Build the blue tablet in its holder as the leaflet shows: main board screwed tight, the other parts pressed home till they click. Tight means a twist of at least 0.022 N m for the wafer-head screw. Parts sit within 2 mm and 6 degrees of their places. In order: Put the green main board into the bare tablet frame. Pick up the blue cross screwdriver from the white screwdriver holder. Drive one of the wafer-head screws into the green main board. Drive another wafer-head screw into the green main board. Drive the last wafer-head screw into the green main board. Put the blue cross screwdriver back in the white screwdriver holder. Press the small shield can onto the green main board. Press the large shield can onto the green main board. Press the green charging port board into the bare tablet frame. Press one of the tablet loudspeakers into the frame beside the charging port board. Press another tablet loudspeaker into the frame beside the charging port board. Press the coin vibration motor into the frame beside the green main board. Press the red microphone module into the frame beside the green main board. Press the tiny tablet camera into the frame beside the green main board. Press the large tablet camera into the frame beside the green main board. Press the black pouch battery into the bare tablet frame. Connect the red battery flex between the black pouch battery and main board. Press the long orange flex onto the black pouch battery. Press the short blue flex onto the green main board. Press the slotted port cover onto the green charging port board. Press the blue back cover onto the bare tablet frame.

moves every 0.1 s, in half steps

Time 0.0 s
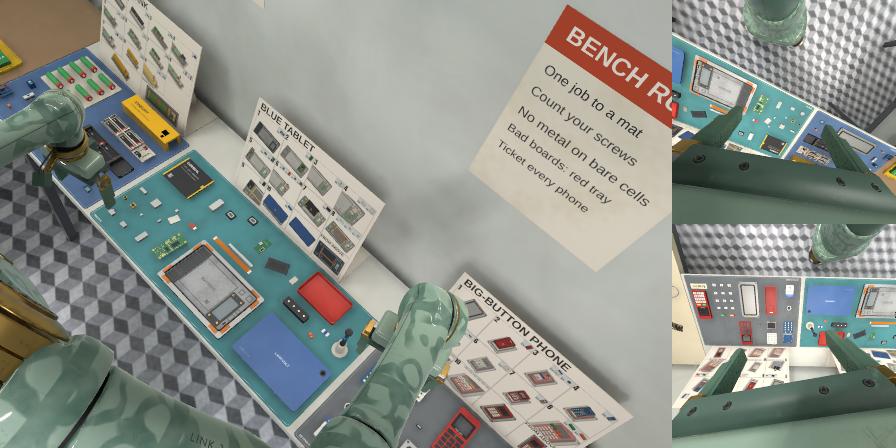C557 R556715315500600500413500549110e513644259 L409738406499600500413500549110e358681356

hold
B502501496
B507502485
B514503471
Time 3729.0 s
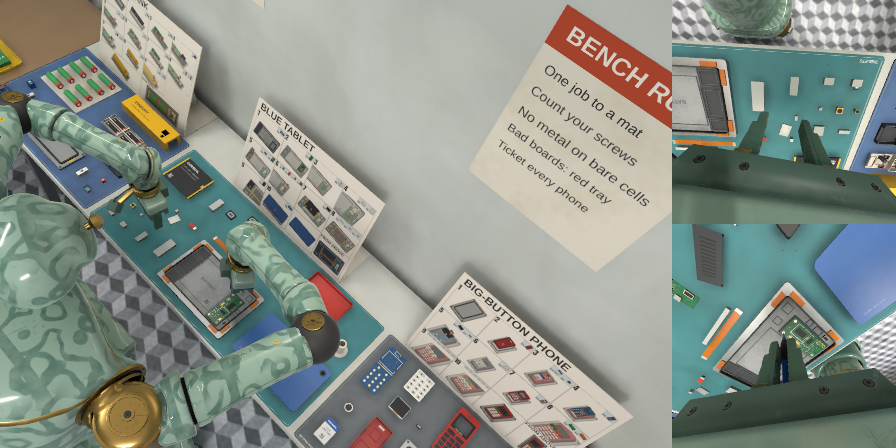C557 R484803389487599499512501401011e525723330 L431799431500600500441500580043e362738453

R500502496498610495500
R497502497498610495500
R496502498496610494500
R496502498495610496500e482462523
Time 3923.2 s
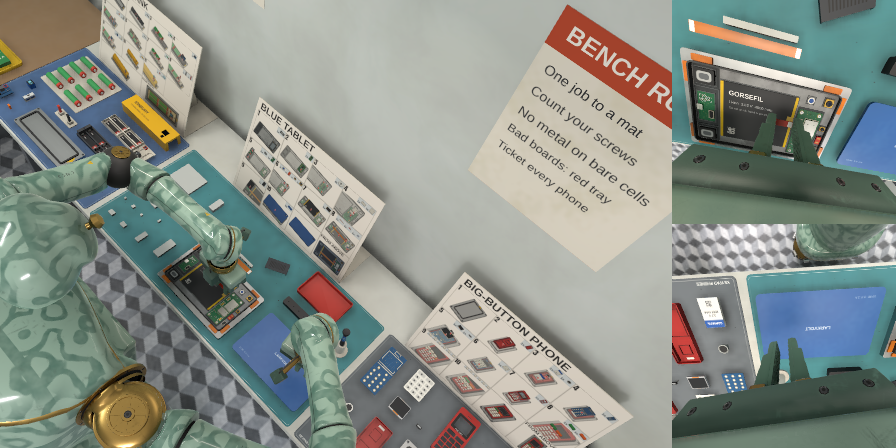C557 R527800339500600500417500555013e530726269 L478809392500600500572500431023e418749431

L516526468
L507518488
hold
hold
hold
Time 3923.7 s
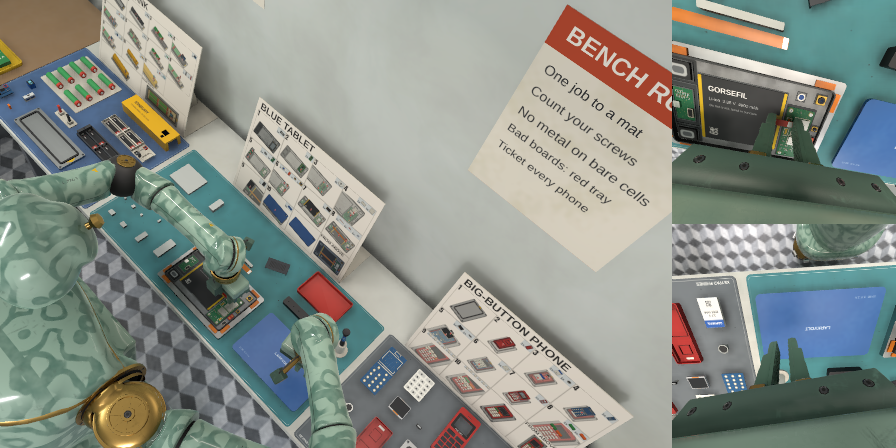C557 R527800339500600500417500555013e530726269 L481813387500600500572500431023e421752428

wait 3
L498500499
L498502499
L498504499
L498504499500502500506
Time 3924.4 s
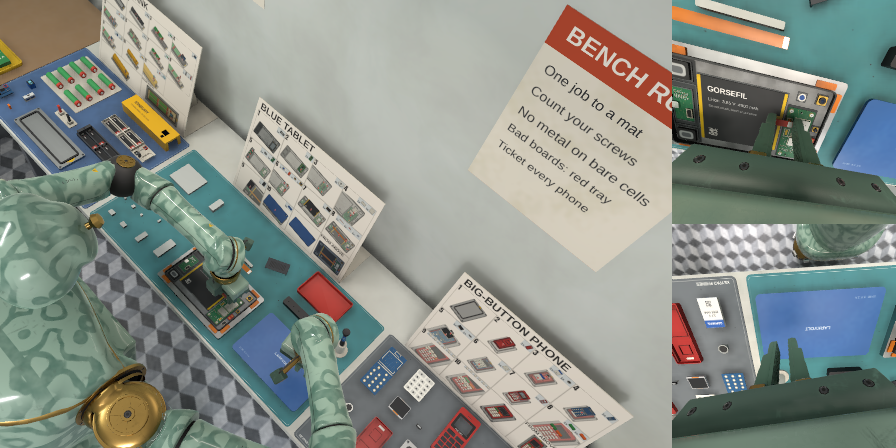C557 R527800339500600500417500555013e530726269 L480813387500600500572500431025e421752428

hold
Le496508498
L500496500
L500492500
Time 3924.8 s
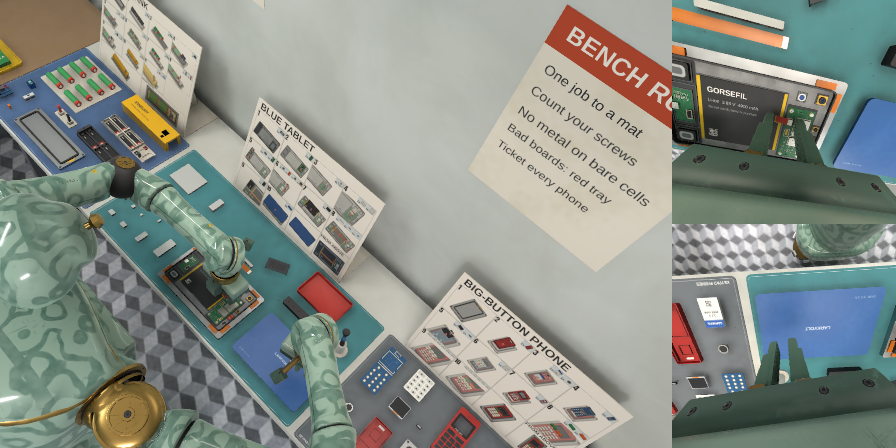C557 R527800339500600500417500555013e530726269 L480813387500600500572500430029e420753427

hold
hold
hold
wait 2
L498500499500524500487
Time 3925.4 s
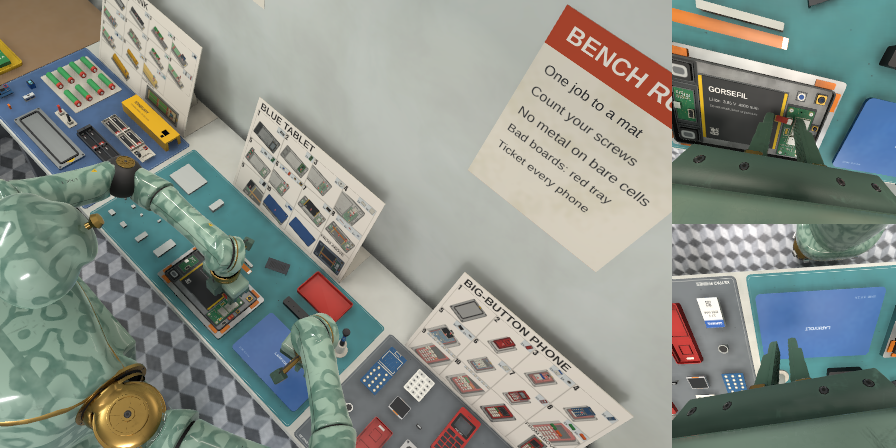C557 R527800339500600500417500555013e530726269 L480812387500600500571500429027e420753427

L498500499500548500500
L498498499500566500500
L500498500500576500500
L500498500500582500500
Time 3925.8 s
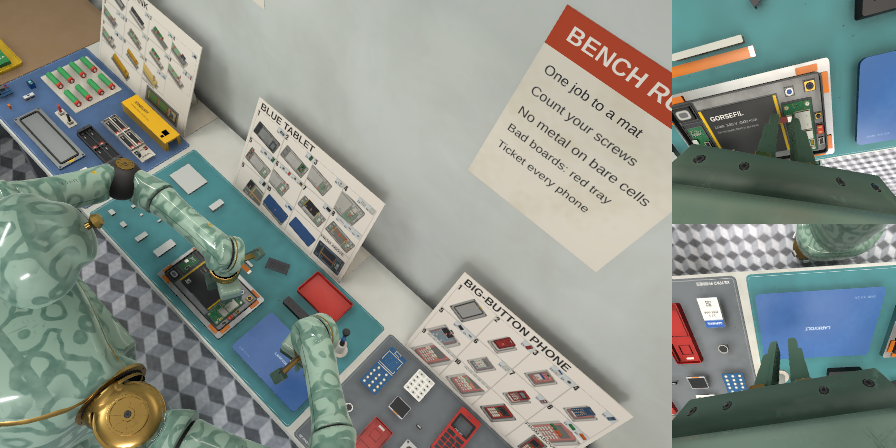C557 R527800339500600500417500555013e530726269 L480812388500600500528500404016e420754427

L500500500500582500500
L498500499500582500500
L497498501500580500500
L499498502500580500500
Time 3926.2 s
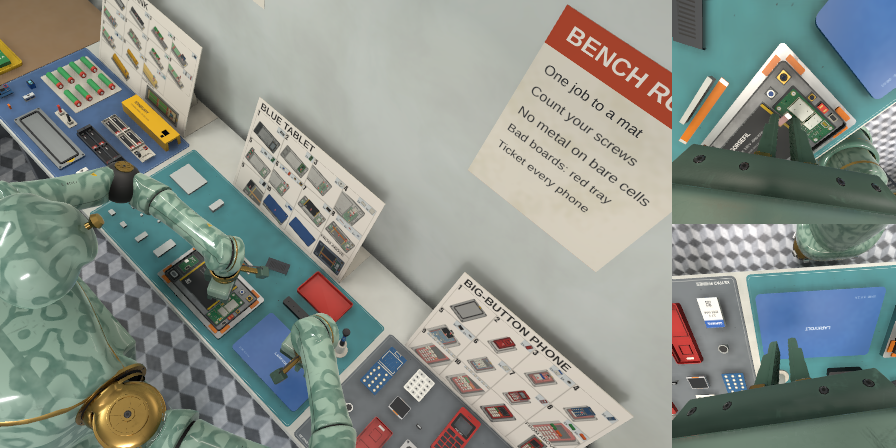C557 R527800339500600500417500555013e530726269 L480812388500600500469500405016e419757426

L500500500500578500500
L498500499500566500500
L498498499500550500500
L500498500500528500500
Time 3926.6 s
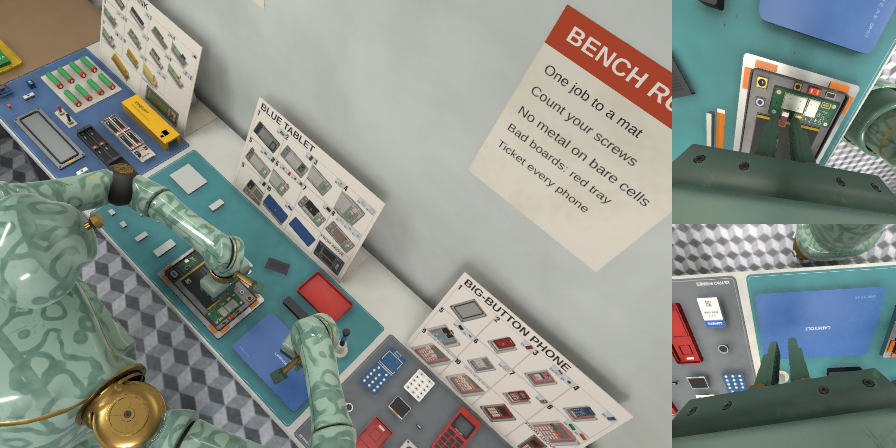C557 R527800339500600500417500555013e530726269 L480812388500600500434500425016e419758426

hold
hold
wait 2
L498502499
L500506500
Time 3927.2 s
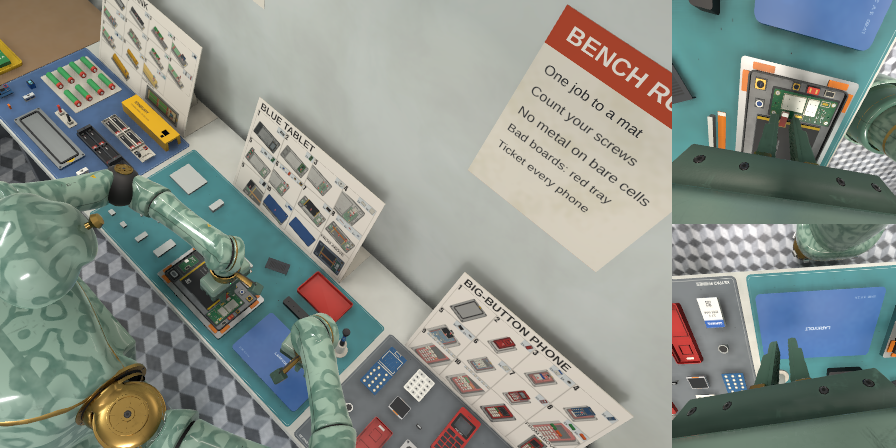C557 R527800339500600500417500555013e530726269 L480812388500600500431500428016e419758426

L500508500
L500508500
hold
hold
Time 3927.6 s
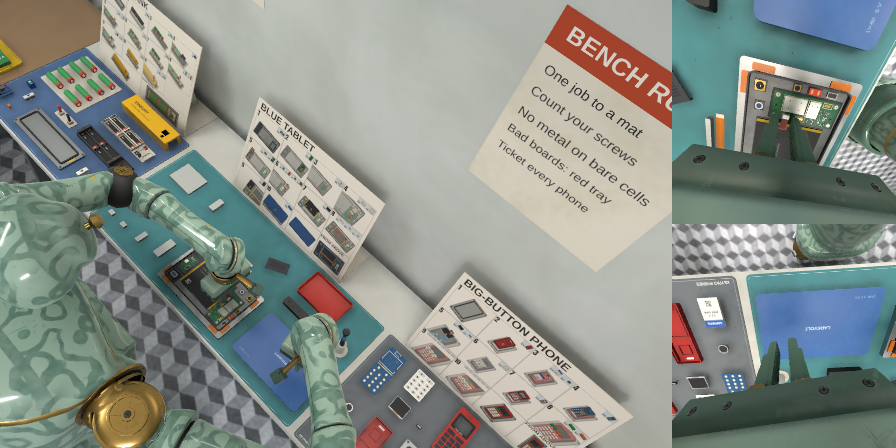C557 R527800339500600500417500555013e530726269 L480814388500600500431500428016e418759425

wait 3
L496500498
L495500496
L495500496
hold
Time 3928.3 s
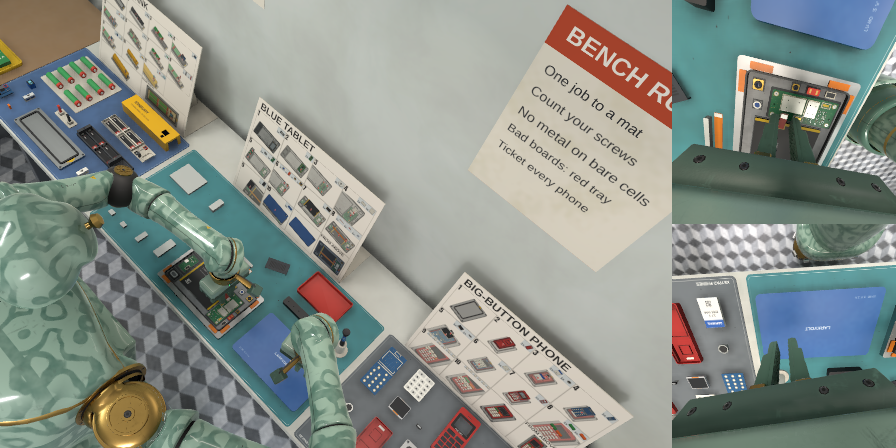C557 R527800339500600500417500555013e530726269 L480814387500600500431500428016e418759425

L496500498
hold
L500500500
L504500502
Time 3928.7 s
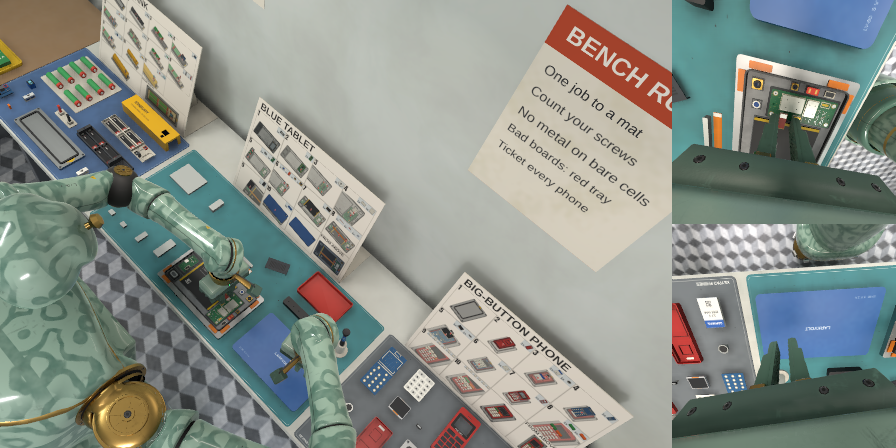C557 R527800339500600500417500555013e530726269 L480814387500600500431500428016e418759425

L505500504
L505500504
L504500506
hold
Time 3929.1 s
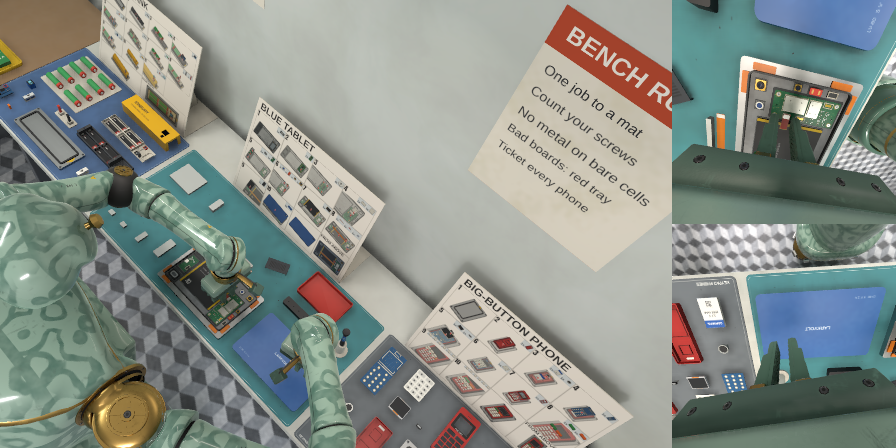C557 R527800339500600500417500555013e530726269 L480814388500600500431500428016e418759425

L503500503
hold
L498500499
L495498496
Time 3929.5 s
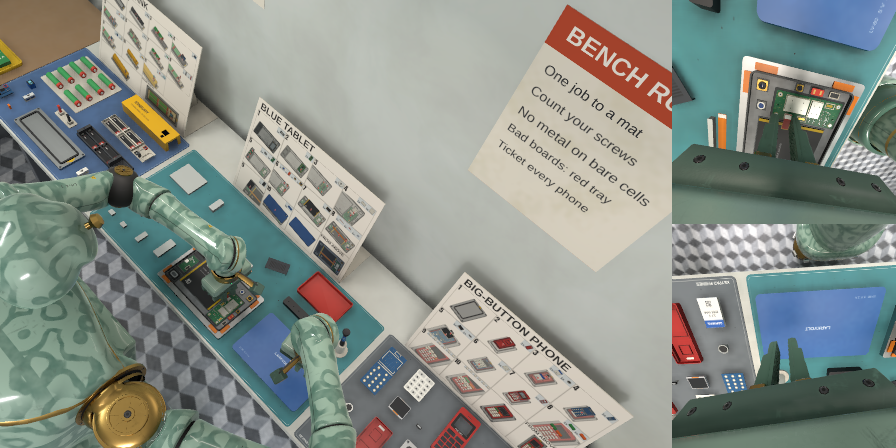C557 R527800339500600500417500555013e530726269 L481814388500600500431500428016e418759425

L495494496
L497488497
hold
hold
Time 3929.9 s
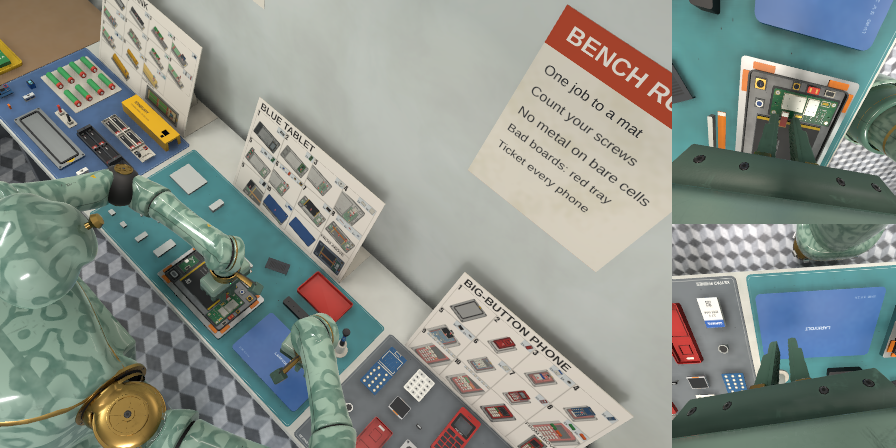C557 R527800339500600500417500555013e530726269 L480813388500600500431500428016e419758426

hold
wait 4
L496498494
L492498488
L491498485
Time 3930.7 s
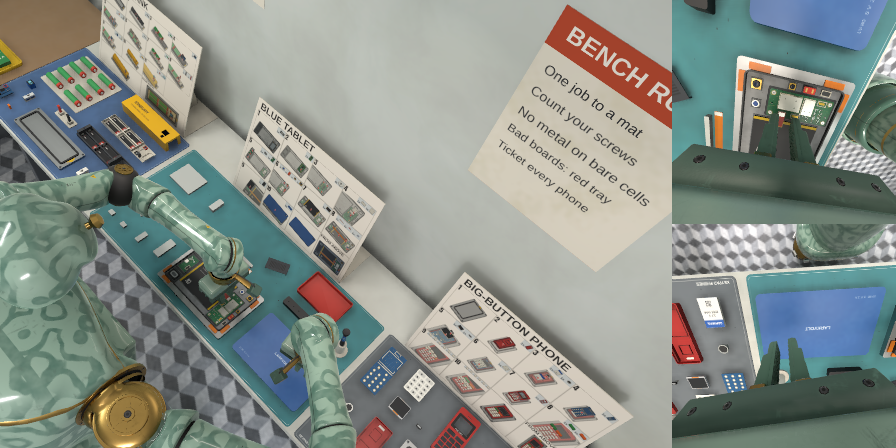C557 R527800339500600500417500555013e530726269 L479812386500600500431500428016e419758426

L492500488
hold
L499500497
L499502497
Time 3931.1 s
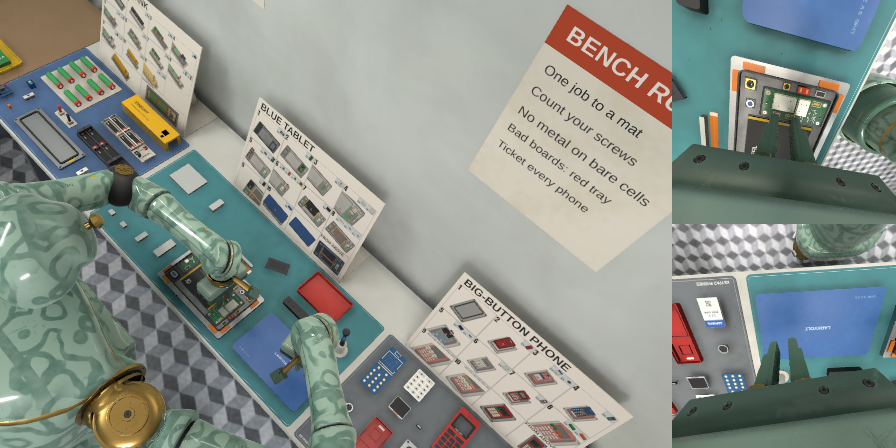C557 R527800339500600500417500555013e530726269 L479813385500600500431500428016e419759425

L498506499
L500508500
L500506500
hold
L498502499
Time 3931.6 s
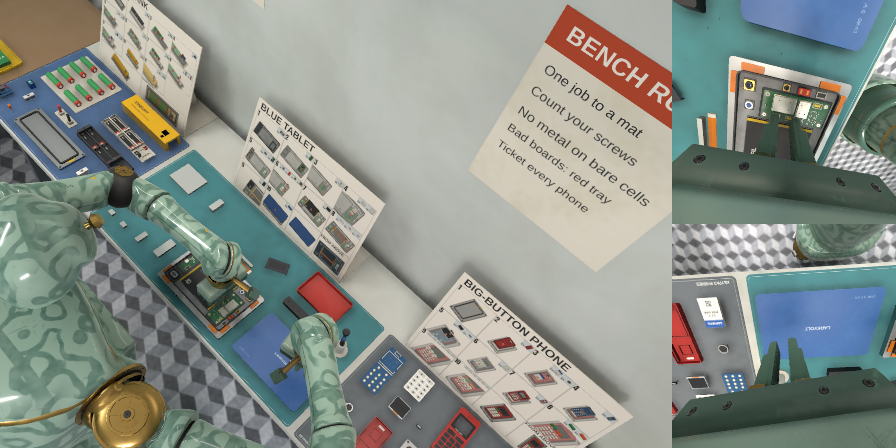C557 R527800339500600500417500555013e530726269 L479814385500600500431500428016e419759425

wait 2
L498496499
L497488501498498499504
L498474514498490499500
L496466529500478500500
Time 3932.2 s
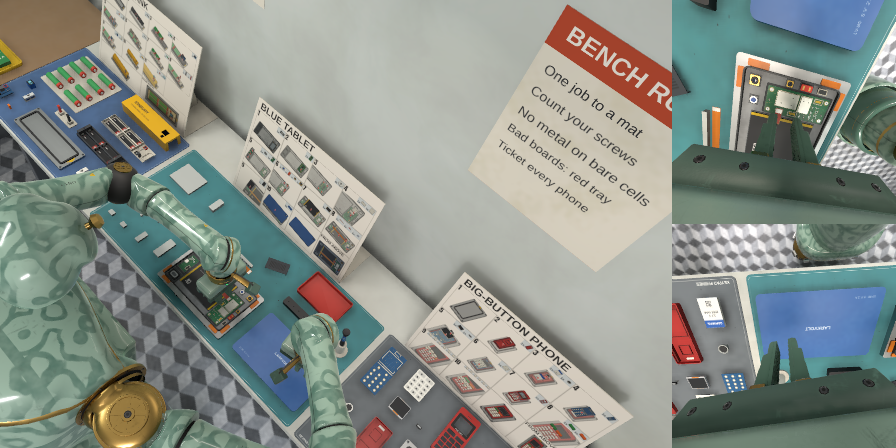C557 R527800339500600500417500555013e530726269 L479810387501600500435500424020e418758427

L494472539500450500500e488478523
L492486540500424500500e485482524
L493494538500412500500e486482522
L493498536499410502500e487482521
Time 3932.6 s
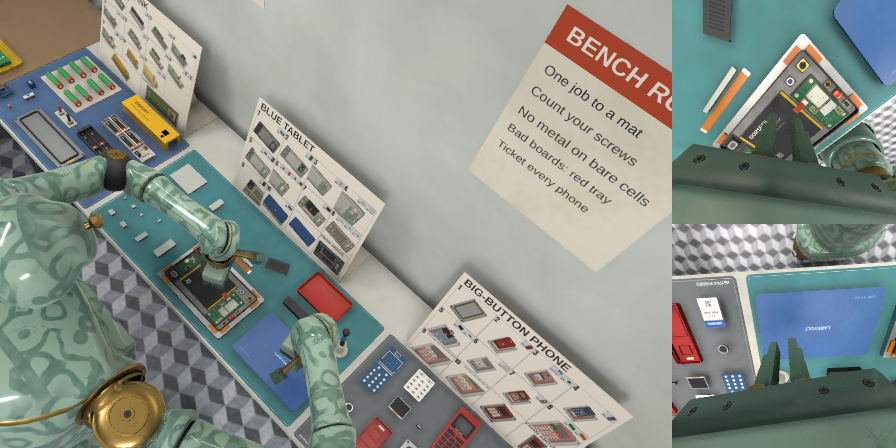C557 R527800339500600500417500555013e530726269 L477807395501600500483500401020e415753432

L495498537500408500500e488482519
L493498536502408501500e488484519
L493500536502410501500
L494500534500410500500
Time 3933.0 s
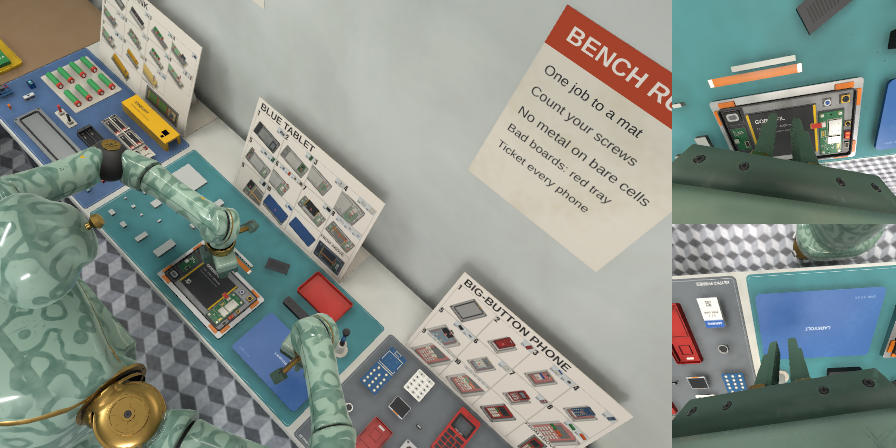C557 R527800339500600500417500555013e530726269 L476808403500600500548500412020e412750436

L494500534500410500500
L494498534500410500500
L493498536500410500500
L495498537500408500500
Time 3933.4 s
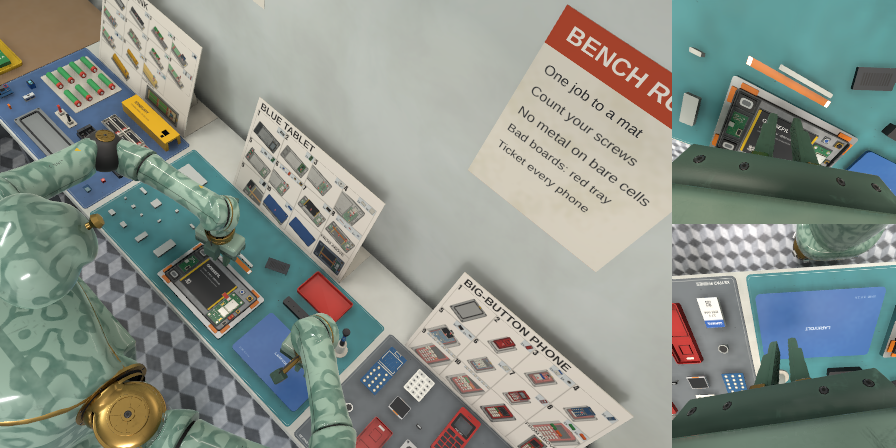C557 R527800339500600500417500555013e530726269 L475807410500600500592500460020e409746439

L495498537500408500500
L494500534500410500500
L494500534502410501500
L493500536502410501500
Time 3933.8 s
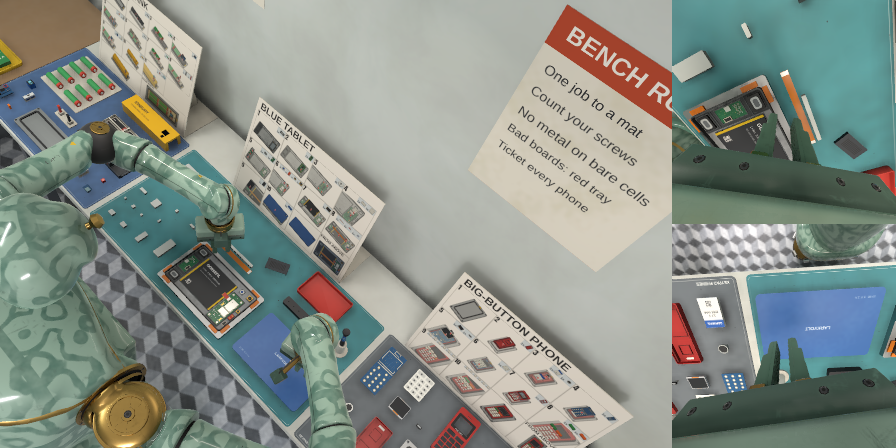C557 R527800339500600500417500555013e530726269 L474808418500600500597500525020e407743442

L493504538500412500500
L494510539500418500500
L494520534500440500500
L495526526500466500500
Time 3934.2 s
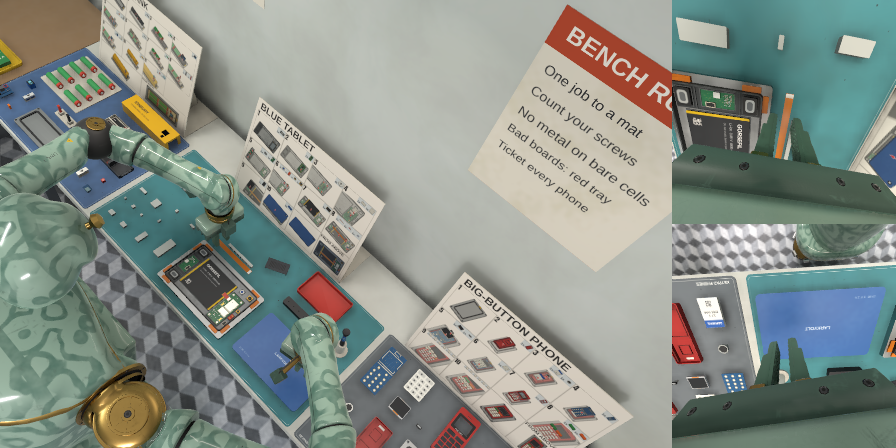C557 R527800339500600500417500555013e530726269 L473810425500600500574500568020e404741444

L496518514500486500500
hold
hold
hold
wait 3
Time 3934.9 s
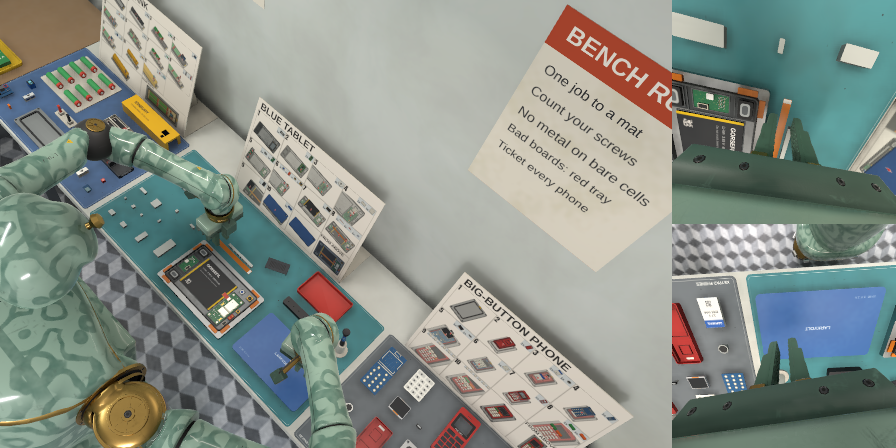C557 R527800339500600500417500555013e530726269 L473812427500600500569500572020e404743444

L498510499
L498522499
L498524499
L500520500
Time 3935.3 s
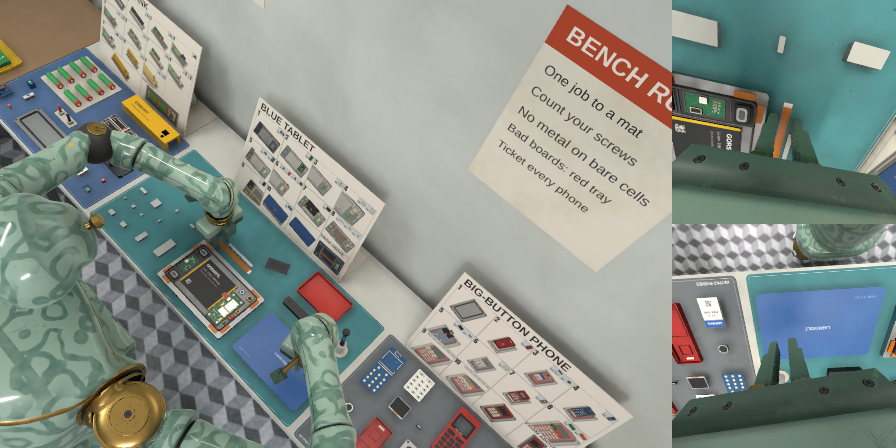C557 R527800339500600500417500555013e530726269 L472816427500600500569500572020e404745443

L500512500
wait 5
L500500500
hold
hold
hold
L498500499
L498502499
hold
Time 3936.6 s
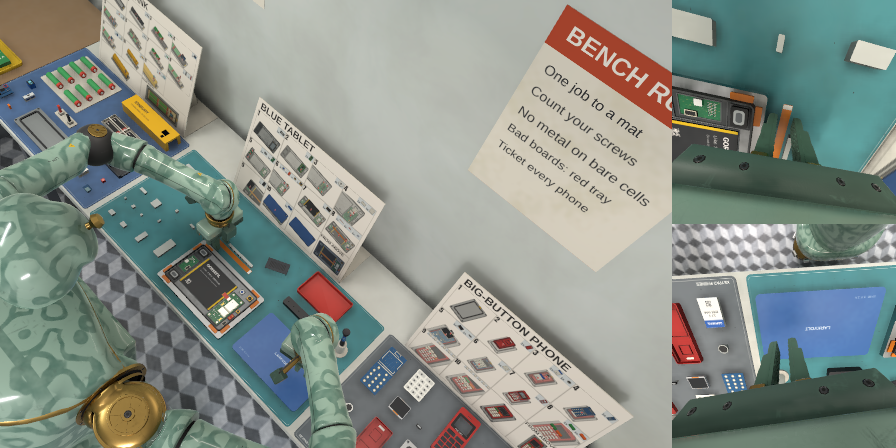C557 R527800339500600500417500555013e530726269 L473818427500600500569500572020e404746443

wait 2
L498500499500498500494
hold
L500500500500500500500
hold
